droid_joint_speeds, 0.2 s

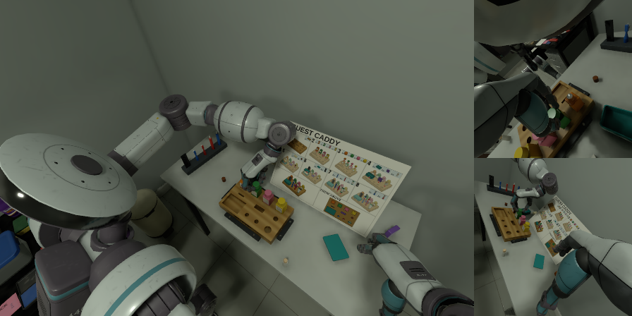R joints 25 69 60 116 103 -106 -14, 454 -566 1064, 0 1 -100, 83 56 0, 119, tips 21 -14 152, 30 130 154, 6 130 155. L joints 132 9 -92 88 129 -107 -118, 592 -121 909, -2 -3 -100, 93 -36 -1, 22, tips 21 -34 153, 34 -75 155, 9 -78 154. Torso joints 278. Camera 221 -454 1634, 45 50 -74, 63 -76 -13

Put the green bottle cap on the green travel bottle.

[0.00, 0.00, 0.00, 0.00, 0.00, 0.00, 0.00, 0.00, 0.000, 0.000, 0.000, 0.000, 0.000, 0.000, 0.000, 0.000, 0.000, 0.00, 0.00, 0.00, 0.00, 0.00, 0.00, 0.00, 0.79, 0.000, 0.012, 0.002, 0.000, -0.017, 0.001, 0.000, -0.017, 0.000, 0.000]
